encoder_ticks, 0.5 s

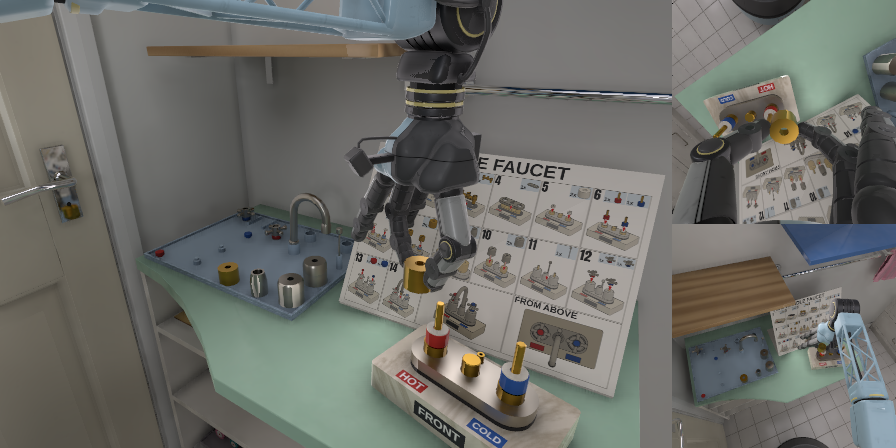R joints 19 15 0 80 0 85 -80, 662 -204 1004, 0 1 -100, 48 88 0, 33, tips 0 -29 176, 30 107 171, 0 27 178, -30 101 175. Torso joints 172. Camera 249 -393 1250, 72 56 -40, 61 -79 -1
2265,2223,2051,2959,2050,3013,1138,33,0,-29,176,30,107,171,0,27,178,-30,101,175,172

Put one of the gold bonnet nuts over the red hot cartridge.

2289,2238,2047,2966,2047,2989,1073,19,0,-17,172,30,107,171,0,8,171,-30,107,170,172
